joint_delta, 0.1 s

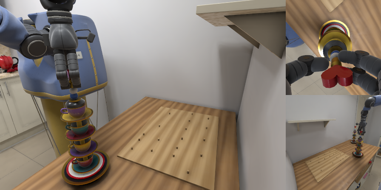R joints 153 55 -135 134 -75 30 -163, 524 -348 338, 0 0 -100, 80 -61 0, 13, tips 0 -19 159, 15 17 160, -15 17 160. Torso joints 663. Base. Camera 954 -623 475, -50 79 -35, 85 53 -1

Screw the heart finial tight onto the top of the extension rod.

R500501501500499501485492t500504500i500495500m500496500 B500500500
